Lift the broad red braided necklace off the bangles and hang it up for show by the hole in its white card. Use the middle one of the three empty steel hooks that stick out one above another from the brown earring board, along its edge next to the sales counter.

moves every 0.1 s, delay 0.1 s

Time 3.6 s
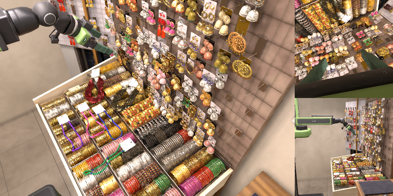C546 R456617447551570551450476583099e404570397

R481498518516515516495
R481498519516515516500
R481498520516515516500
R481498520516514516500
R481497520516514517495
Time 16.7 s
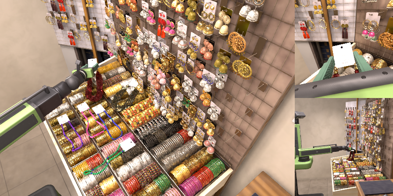C546 R418694514515528595598483490056e393675432

R506447470523500503500
R506446468523500503500
R506446467523500503500
R507447466523500502500
R507449467522500502500
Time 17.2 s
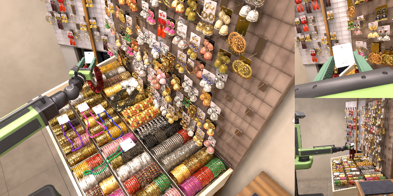C546 R420670499515492599599493485056e394675414

R506454470520500502500
R505461475517500502500
R504469480514500502500
R503476485510500501500
R501484490507500501500
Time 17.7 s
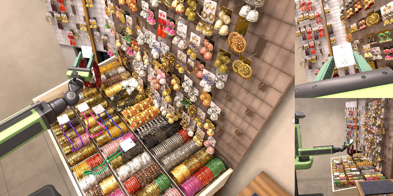C546 R423656488515471595599499484056e395675407

hold
R500496499502500500500
hold
hold
hold
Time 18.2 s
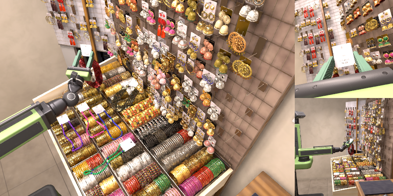C546 R423653487515467593599500484056e395675406

hold
hold
hold
hold
hold
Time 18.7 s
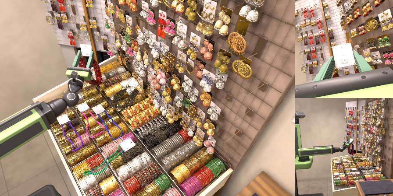C546 R423653487515467593599500484056e395675406

R505500495500501500500
R510500490500502500500
R517500484500503500500
R523500479500504500500
R529500473500505500500
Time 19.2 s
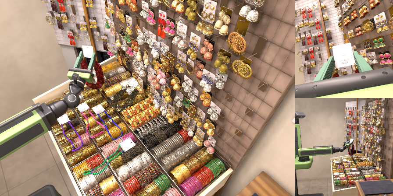C546 R427653483518467593598500481056e396675404

R535500468500506500500
R540500463500507500500
R545500459500507500500
R548500455500508500500
R549500453500509500500
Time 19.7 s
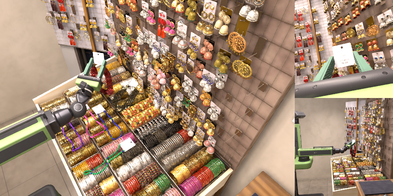C546 R443653467526468591596500472056e404675393

R549500453500509500500
R549500453501509500500
R550500452501509500500
R550500452500509500500
R550500452500509500500
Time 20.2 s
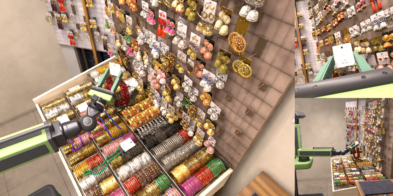C546 R465653446538467587592500460056e416675378

R550500452500509501500
R550500452500510501500
R550499452500510501500
R550499452500510500500
R550499452500509500500
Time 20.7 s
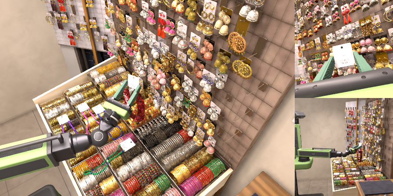C546 R487654425549468581585500448056e429675364

R549500452500509500500
R549500452500509500500
R549500452500509500500
R550500452500509501500
R550500452500509501500
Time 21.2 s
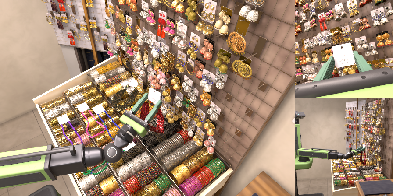C546 R511654401560468573577500437056e446675348

R550500452500509500500
R550499453500509500500
R550500453500509500500
R550500453500509500500
R550500453500508500500
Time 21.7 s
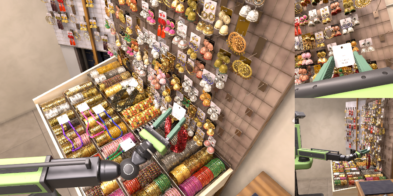C546 R531654382568468566569500428056e459675338

R549500456500508500500
R547500458500507501500
R543500463500507501500
R538500467500506500500
R532499474500505500500
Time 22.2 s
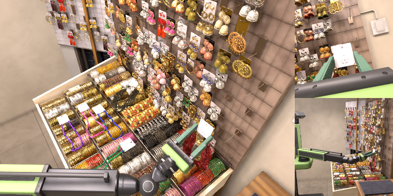C546 R552654363575468558561500421056e475675326

R526499479
R520499484500502500500
R514500489
R508500494
R503500498500501500500
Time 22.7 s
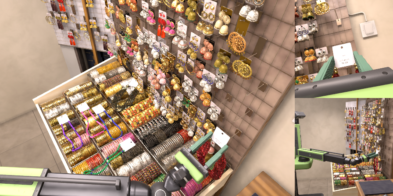C546 R562654355577468556559499419056e485675320

hold
hold
hold
hold
hold
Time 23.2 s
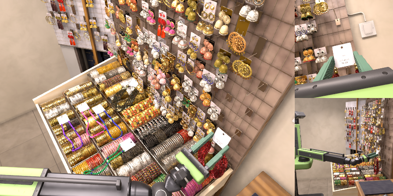C546 R562654355577468555558499419056e486675319

hold
hold
hold
hold
hold
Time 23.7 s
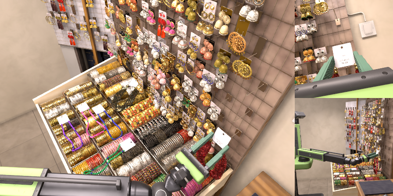C546 R562654355577468555558499418056e485675319

hold
hold
hold
hold
hold
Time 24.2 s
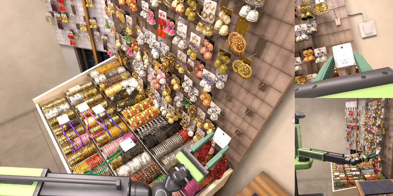C546 R562654355577468555558499419056e485675319

hold
R502495502501500499500
R505491505502500497500
R509486508503500495500
R511483511504500494500
R512484512504499494500
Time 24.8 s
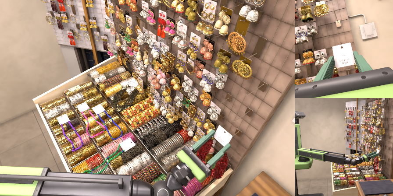C546 R564652356576465554558499418056e488675321

R512487511503500496500
R511491509502500497500
R509494507
R508497506
R506499505
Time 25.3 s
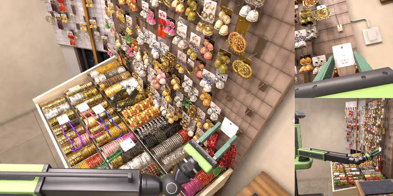C546 R569647361574458553558499419056e494675326

R505500504
R505500503
R505500503
R505501503
R504502504500500501500
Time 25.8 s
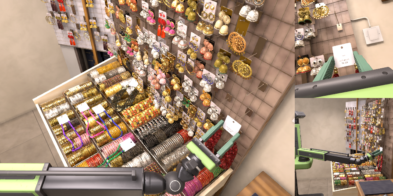C546 R572647363574458553558499419056e497675327

R504502504
R505502504
R506501504
R508501505
R510500507
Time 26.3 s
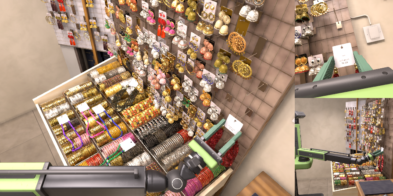C546 R574647365574459553558500419056e500675329

R510501507500500500500
R509501507
R506500504
hold
R501500501
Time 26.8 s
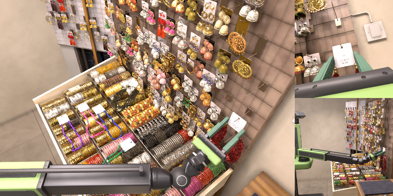C546 R577648367574459553558500419056e503675331

hold
hold
hold
hold
hold
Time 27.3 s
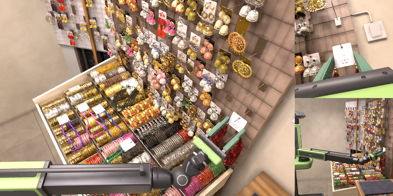C546 R578648367574459553558500419056e503675331

hold
hold
hold
R500500500500500500513
hold
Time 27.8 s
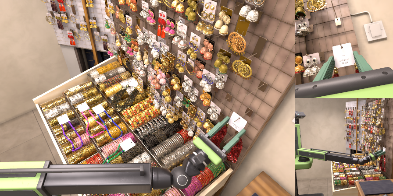C546 R578648367574459553558500419056e503675331

hold
hold
R499500499
R495500496
R489500492
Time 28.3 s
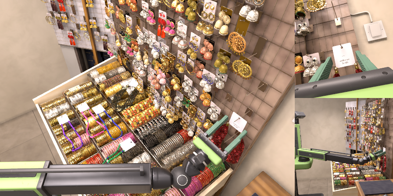C546 R578648367574459553558500419069e503675331

R482500487
R476499483
R470499478
R465500475500500500521
R463500474
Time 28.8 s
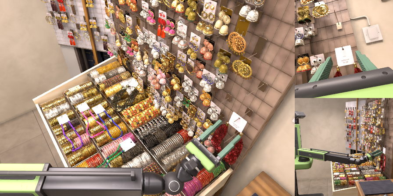C546 R569648361574459553558500419069e495675326

R465500474499500500533
R470499477
R475499482500500500507
R481499487
R487500491
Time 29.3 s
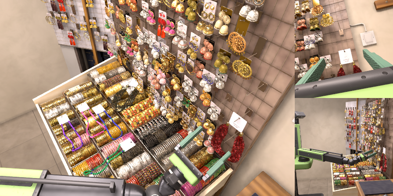C546 R555648351574459553558499419110e480675317

hold
R498500498
hold
hold
hold
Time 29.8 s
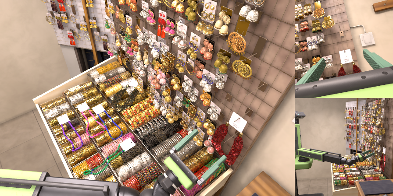C546 R551648348574459553558499418110e477675315

hold
hold
hold
hold
hold
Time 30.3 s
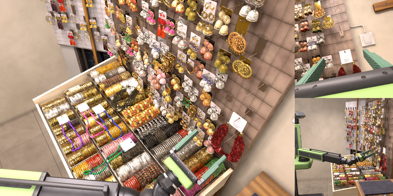C546 R551648348574459553558500419110e477675315

hold
hold
hold
hold
hold
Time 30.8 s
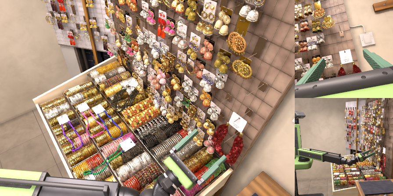C546 R551648348574459553558500419110e477675315

hold
hold
hold
hold
hold
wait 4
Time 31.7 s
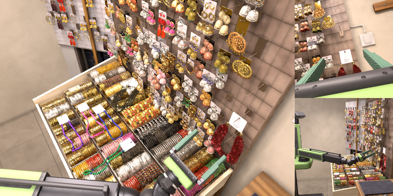C546 R551648348574459553558500419110e477675315

hold
hold
hold
hold
hold
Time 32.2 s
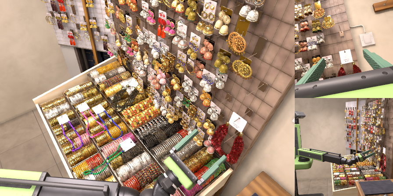C546 R551648348574459553558500419110e477675315

done
